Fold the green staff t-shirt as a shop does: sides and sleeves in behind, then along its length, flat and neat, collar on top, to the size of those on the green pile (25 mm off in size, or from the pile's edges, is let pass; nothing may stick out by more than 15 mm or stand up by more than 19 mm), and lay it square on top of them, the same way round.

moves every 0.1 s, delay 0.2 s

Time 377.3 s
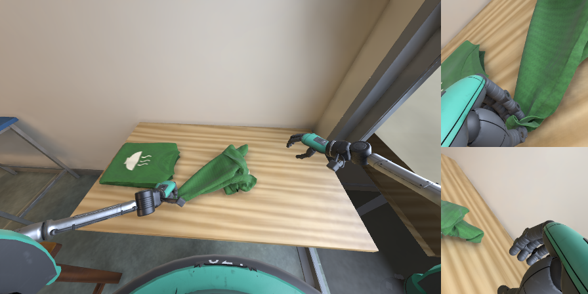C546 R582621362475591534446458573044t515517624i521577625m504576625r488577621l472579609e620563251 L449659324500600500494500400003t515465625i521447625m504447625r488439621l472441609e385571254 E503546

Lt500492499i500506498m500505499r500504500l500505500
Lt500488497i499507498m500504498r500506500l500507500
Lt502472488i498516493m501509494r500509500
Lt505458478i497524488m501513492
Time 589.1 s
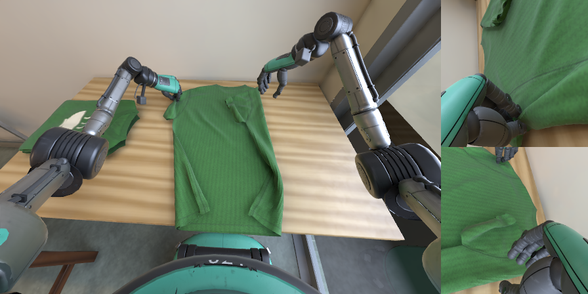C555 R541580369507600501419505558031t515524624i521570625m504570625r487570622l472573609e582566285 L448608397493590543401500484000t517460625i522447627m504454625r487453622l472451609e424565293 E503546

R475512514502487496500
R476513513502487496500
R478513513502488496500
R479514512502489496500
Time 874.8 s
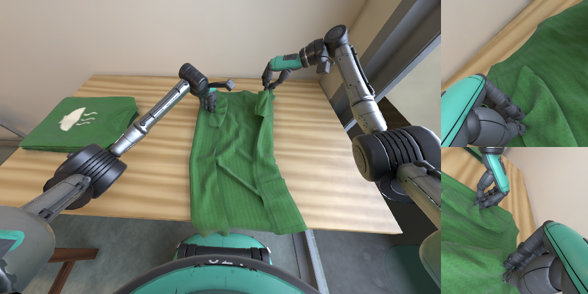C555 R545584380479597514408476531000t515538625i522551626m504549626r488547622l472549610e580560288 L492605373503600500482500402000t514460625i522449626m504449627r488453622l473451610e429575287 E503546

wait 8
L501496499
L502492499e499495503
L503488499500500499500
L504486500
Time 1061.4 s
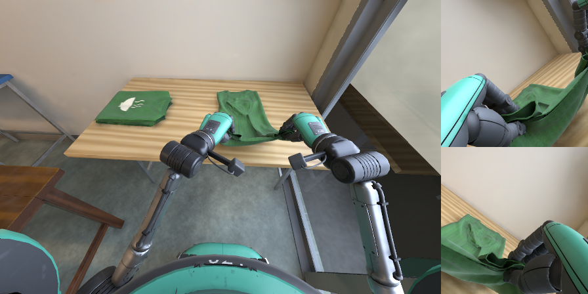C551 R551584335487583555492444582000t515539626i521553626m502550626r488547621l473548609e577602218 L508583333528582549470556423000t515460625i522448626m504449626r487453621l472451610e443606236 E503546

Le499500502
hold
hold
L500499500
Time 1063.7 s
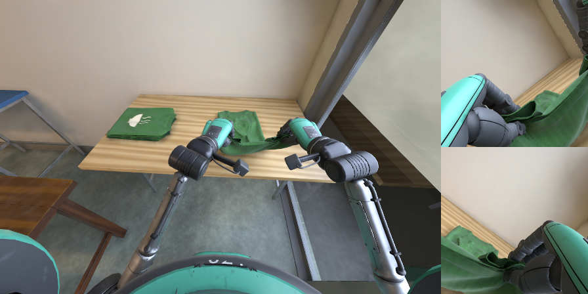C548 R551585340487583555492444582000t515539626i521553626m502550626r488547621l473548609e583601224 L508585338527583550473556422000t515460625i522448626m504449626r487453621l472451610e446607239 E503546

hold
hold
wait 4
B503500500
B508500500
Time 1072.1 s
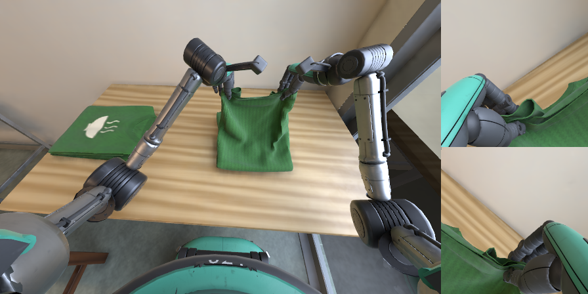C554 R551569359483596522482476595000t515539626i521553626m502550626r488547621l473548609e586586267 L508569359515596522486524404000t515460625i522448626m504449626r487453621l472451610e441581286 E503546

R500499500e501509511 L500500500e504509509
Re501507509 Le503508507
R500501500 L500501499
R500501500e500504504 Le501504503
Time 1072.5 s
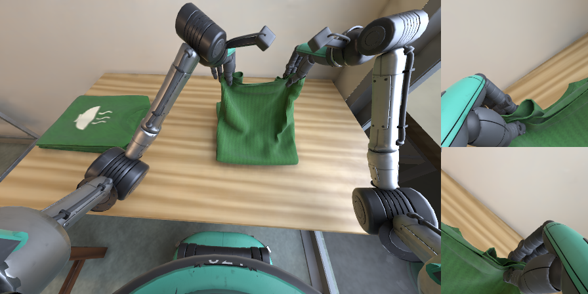C556 R551562355483596522482475595000t515539625i521553626m502550626r488547621l473548609e586582268 L508562356515596522486524404000t515460625i522448626m504449626r487453621l472451610e442578287 E503546

hold
hold
R500499500
hold
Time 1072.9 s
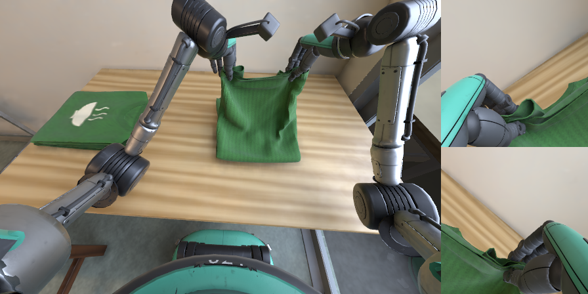C556 R551559354483596522482475595000t515539625i521553626m502550626r488547621l473548609e586581268 L508559354515596522486524404000t515460625i522448626m504449626r487453621l472451610e443576287 E503546

hold
hold
hold
hold
L500500500
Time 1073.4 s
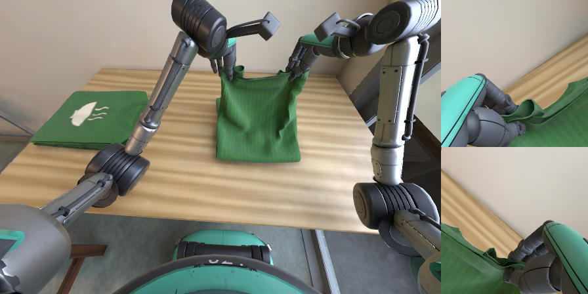C556 R551560354483596522482475595000t515539625i521553626m502550626r488547621l473548609e586581268 L508560355515596522486524404000t515460625i522448626m504449626r487453621l472451610e443577287 E503546

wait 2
R500504503499500500500 L500503503499499500500e497498501
R500507505497500499500 L500507506498499500500e494496503
R500511508497500499500 L500511508497499500500e491494505
R500512509497499499500 L500513510497499500500e489492506
R500515510496499499500 L499514511496499500500e488490506
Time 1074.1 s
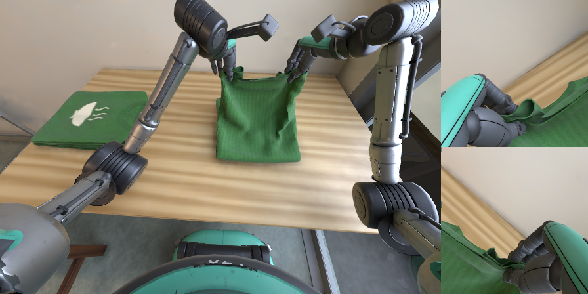C556 R551562356484597519482478596000t515539625i521553626m502550626r488547621l473548609e586581269 L508562356515597520487522403000t515460625i522448626m504449626r487453621l472451610e441575288 E503546

R500515511496500499500 L499515512496499500500e489489506
R499517511496500499500 L499517512495499500500e491490505
R499518512495500499500 L500518512495500500500e496494504
R500519512495500499500 L500519512495500500500
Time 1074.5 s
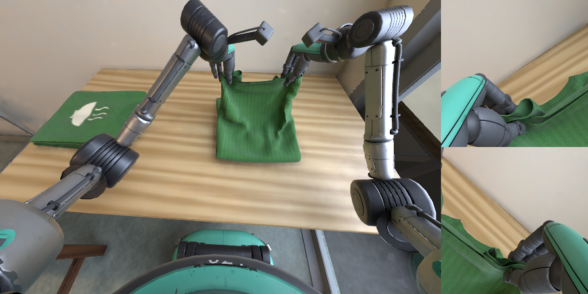C556 R551569361485598513481484597000t515539625i521553626m502550626r488547621l473548609e585580270 L508569361514598514488516402000t515460625i522448626m504449626r487453621l472451610e436571291 E503546

R501520512495500499500 L500519512496500501500
R500519511496500499500 L500519512496499501500
R500519510496500499500 L500519511496500500500
R500518509496501499500 L499519510496500500500e499496502
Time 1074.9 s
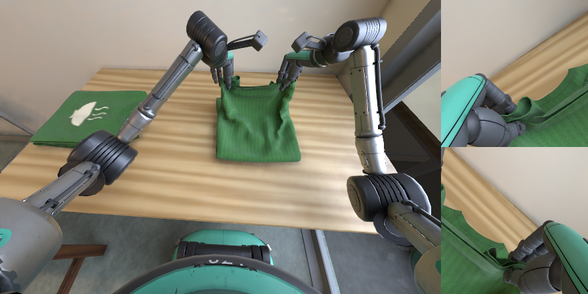C556 R551577365487599506480491598000t515539625i521553626m502550626r488547621l473548609e583579272 L508576366513599508488509401000t515460625i522448626m504449626r487453621l472451610e438570291 E503546

R499518509496501500500 L499518509496500500500e496492504
R499517508496500500500 L499516509496500501500e498493504
R500516507497500499500 L499515507496500501500e502497502
R500513506498500499500 L500513506
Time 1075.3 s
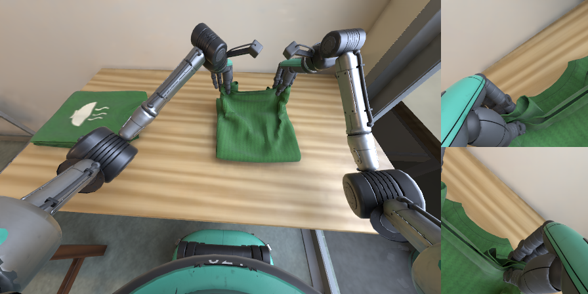C556 R551584369487599500481497598000t515539625i521553626m502550626r488547621l473548609e581579274 L507584370513599502488503401000t515460625i522448626m504449626r487453621l472451610e437568293 E503546

R500510504498500499500 L500510505498500500500
R499506502 L500506502
hold
R500499500
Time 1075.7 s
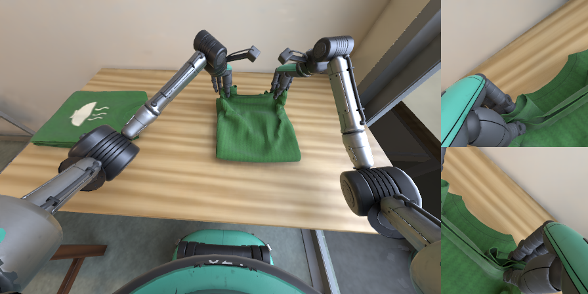C556 R551589371488599497481501598000t515539625i521553626m502550626r488547621l473548609e580578275 L508589372512599498488500401000t515460625i522448626m504449626r487453621l472451610e439568293 E503546

hold
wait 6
R500501501 L500502501500499500500
R500503503 L499504503
R499505504 L499505504
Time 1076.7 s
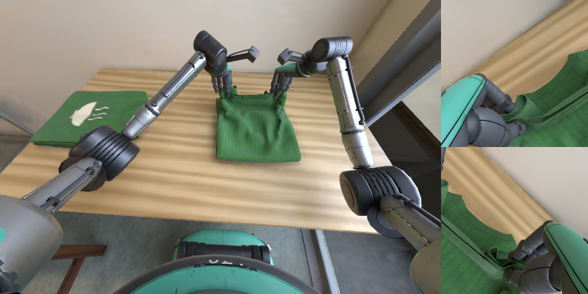C556 R551589371488599497481501598000t515539625i521553626m502550626r488547621l473548609e580578275 L508589372512599498488500401000t515460625i522448626m504449626r487453621l472451610e439568293 E503546

R499506505 L499506504
R499507505501500500500 L500507504501499500500
R500507505 L500508504
R500509504 L499508504
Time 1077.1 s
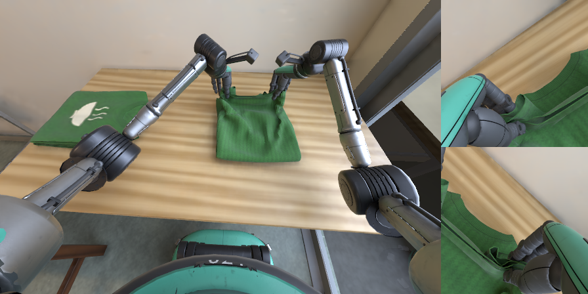C556 R550591373488599498481500598000t515539625i521553626m502550626r488547621l473548609e579578276 L507591374512599499489500401000t515460625i522448626m504449626r487453621l472451610e439569293 E503546

R499509505501500501500 L499509504
R499509504 L499509504501500500500
R499510503 L500509503
R499509502501500500500 L499509502501499500500
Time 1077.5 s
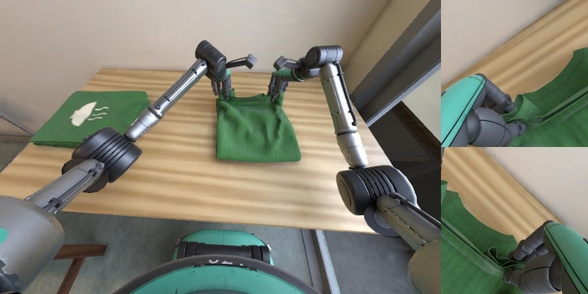C556 R550595375488599499481499598000t515539625i521553626m502550626r488547621l473548609e578579275 L507595375513599500489501401000t515460625i522448626m504449626r487453621l472451610e440569292 E503546

R499509502 L500509502
R500508502501500500500 L499509501501500500500
R500508501 L500508501
R500507500501500500500 L499507501501500500500
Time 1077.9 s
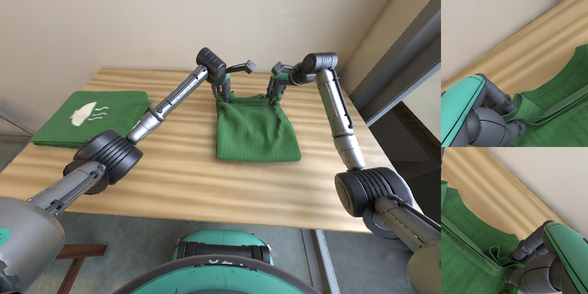C556 R550599376488599500481498598000t515539625i521553626m502550626r488547621l473548609e578579275 L507599376513599501490502401000t515460625i522448626m504449626r487453621l472451610e440571291 E503546

R500506500 L500506500
R500505500
hold
hold
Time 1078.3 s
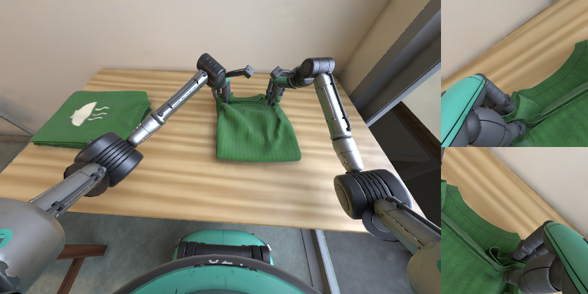C556 R550601376487599501481497598000t515539625i521553626m502550626r488547621l473548609e578580274 L507601377513599502490503401000t515460625i522448626m504449626r487453621l472451610e440572291 E503546

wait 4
R501502501t503529487i499485494m503493496r499503501l499503501 L500501502t505462479i496523489m501511494r500498501l500498500
R501503502t502509495i500500498m502506499r500508501l497513502 L500501503501500500500t502484492i498503498m500497498r499487502l498490501
R500503503501500500500t500486499i499517500m500522501r499528502l498525501 L500501504t500512499i499485500m500482499r499477501l498477501
R499502504t499477499i499520499m501524499r500526500l501526499 L500501504t500523500i499479499m499479499r499476500l500475500
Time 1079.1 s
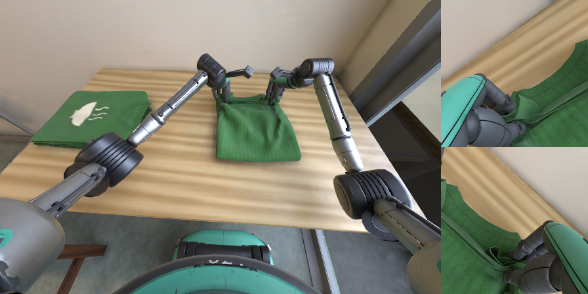C556 R550601377487599501481497598000t515540625i523554626m503552626r487550622l471552610e578580274 L507601377513599502490504401000t515459624i522447627m505448626r487449622l472448610e440571291 E503546

Rt499474500i499522499m501520499l502517498 L500500504t500527501i499479499m500481499r501484499
R500500503t500478499i500511499r501508498l502508499 L501499503t500523500i499487499r501491499l502492499
R500500502t500484499m500503500l501503499 L500500502501500500500t500516499i500496499m500496500l501496499
R500500503501500500500i500499500 L500500502
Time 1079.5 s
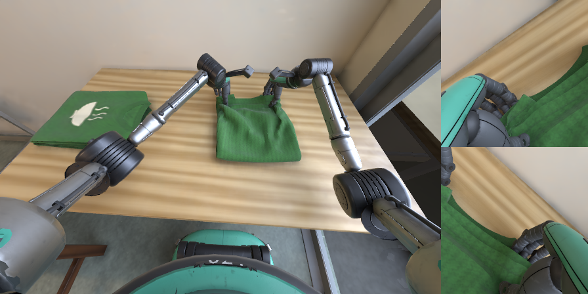C556 R550601378487599502481496598044t515518624i521577625m504577625r487575622l472578609e577580275 L507601379513599503490504401043t515482624i521424626m504425625r487425622l472424610e441571291 E503546

R499500503t500497500i499500500r500499500l500499500 L500500503i500501500
R499500503t500512500i500496500m500498499r500496500l500496500 L501499503501500500500t500492500i500502500m500501500r500505500l500504500
R499500503501500500500t499502501i500499500m500499500r500501500l500501500 L501499503t500477498i500508499m500504499l500505500
R500500503t499505501r500502500l500502500 L500500503t499496501i500500501m500500501r500499500l500499500
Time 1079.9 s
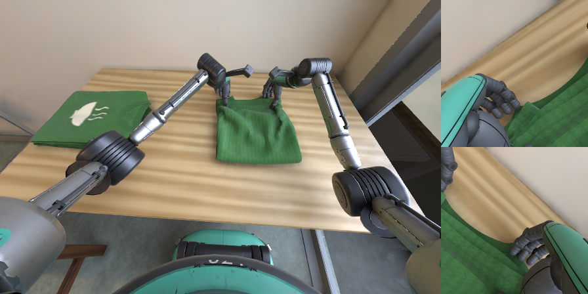C556 R549601379487599502481496598050t516511623i521577625m504577625r488575622l473577609e577579276 L507601380513599504490505401050t516490623i521425625m504424625r487424622l472422609e441571292 E503546

R500500503t500508500i500496500m500497500r500498500l500498500 L500500503t500499501i500501500m500502500r500498500l500499500
R499500504501500501500t500503500i500501500m500501500r500501500l500501500 L500500503501500499500t501491499i500507499m500506499r500504500l500504500
R499500504t499502500 L501500503t501481496i500512497m500508498r500508500l500508500
R499500503 L500500503501500500500t500504501i500495501m500497501r500498500l500497500
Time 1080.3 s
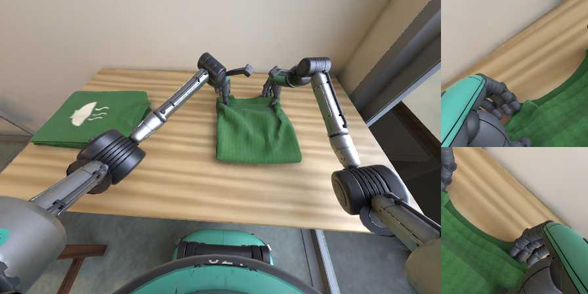C556 R549601381487599503481495598041t516518624i521573625m504575625r488575622l472577609e576579276 L507601381513599505490506401036t515479624i521429625m504428625r487426622l472425609e442570292 E503546

Lt499513502m500493501r500494500
Lt499514503
Lt499507501i500497500
Rt499502500 Lt500504500
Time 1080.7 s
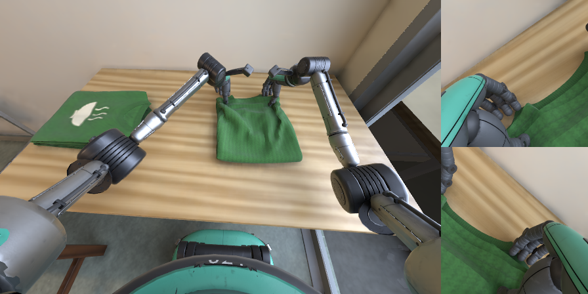C556 R549601381487599503481494598045t515516624i521576625m504577625r488577621l472579609e576578277 L507601382513599505490507401041t515480624i521425626m504425625r487425622l472422609e442570292 E503546

hold
hold
Rt500503500
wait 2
Rm500499500l500499500 Lt500502500i500499500m500499500r500499500
Rt500503500i500499500r500494500l500494500 L500498500l500499500
Rt501509499i500496500m500498500 L500495500500499500500
Rt500503500i500499500m500499500r500497500l500497500 L500493500499499500500
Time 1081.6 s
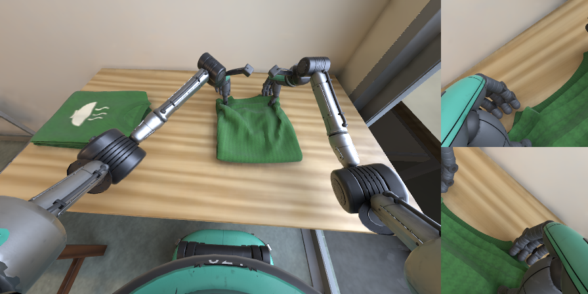C556 R549601381487599503481494598044t515517624i521576625m504576625r488576621l472578609e576579277 L507601382513599505490507401045t515484624i521424625m504423625r487423622l472422609e442570292 E503546

R500501500499499499500t500509499i500496500m500497500r500497500l500498500 L500493500499499500500t501500500
Rt499498500i500501500m500499500r500503500l500503500 L500495499499499500500t500499500
R500500500499499500500t499497500 L500498498498499500500
R500500500499500500500m500501500 L500499496498500500500
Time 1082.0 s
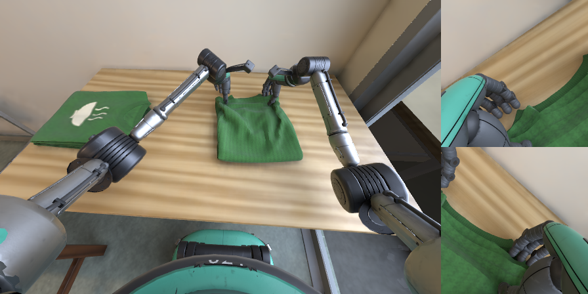C556 R549601381487599502480495598036t516522624i521573625m504574625r488572621l472574609e576578277 L507598382513599504492506401046t515484624i521424625m504423625r487423622l472421609e442569293 E503546

R500500500498500500500t499496500 L500500493497500500500t500499500
R500501499 L500501492497500501500
R500500499499500500500 L501501492497500501500
R500501499499500500500 L501501494497500500500
